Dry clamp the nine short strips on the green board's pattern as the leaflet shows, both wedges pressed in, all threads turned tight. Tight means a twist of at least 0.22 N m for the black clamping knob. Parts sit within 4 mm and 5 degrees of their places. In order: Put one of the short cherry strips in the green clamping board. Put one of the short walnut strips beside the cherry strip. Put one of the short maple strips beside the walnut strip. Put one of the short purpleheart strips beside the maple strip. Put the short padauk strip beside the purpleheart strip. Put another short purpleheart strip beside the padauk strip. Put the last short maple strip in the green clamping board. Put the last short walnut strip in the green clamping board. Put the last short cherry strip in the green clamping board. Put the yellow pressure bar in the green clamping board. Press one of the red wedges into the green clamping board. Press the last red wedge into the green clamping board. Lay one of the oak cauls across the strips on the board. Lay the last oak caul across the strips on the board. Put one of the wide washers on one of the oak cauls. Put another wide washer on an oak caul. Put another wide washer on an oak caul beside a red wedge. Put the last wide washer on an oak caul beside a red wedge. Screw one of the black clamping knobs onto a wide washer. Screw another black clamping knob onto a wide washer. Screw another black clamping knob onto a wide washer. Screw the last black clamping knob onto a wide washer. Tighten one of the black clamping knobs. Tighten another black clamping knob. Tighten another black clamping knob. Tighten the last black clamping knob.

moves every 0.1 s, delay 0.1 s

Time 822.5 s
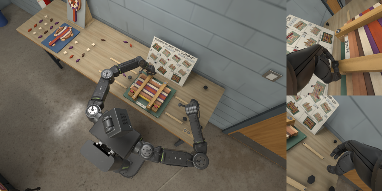C566 R591780354500600499557501582027t512520604i520559605m505559605r492534556l482533550e586754261 L524817443500600500400500508009t514476591i514445592m505464557r492465551l482466546e439765407

L499503498t500498499
L499503498t500499500i500501500
Lt500501500i500499500
Lt500501500i500498500
Lt500502500i500497500
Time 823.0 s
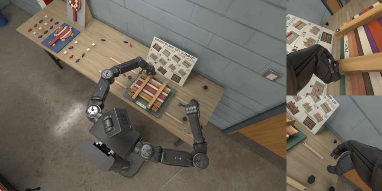C566 R591780354500600499557501582027t512520604i520559605m505559605r492534556l482533550e586754261 L524818443500600500400500508010t514477591i514444592m505464557r492465551l482466546e439766407

Lt500504500i500496500m500500502r500500502l500500501
Lm500500503l500501502
Lm500500504l500501502
Lr500500502l500501502
hold
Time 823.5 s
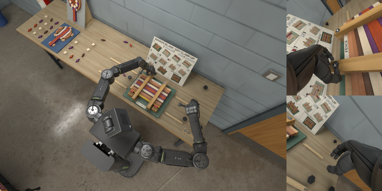C566 R591780354500600499557501582027t512520604i520559605m505559605r492534556l482533550e586754261 L524818443500600500400500508016t514480591i514440592m505464561r492466553l482467548e439766407

Lm500500501l500500501
Lr500501501
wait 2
L498486499
L498472499
L499458498
L500455494500502500500t500498500i500503500e500477502
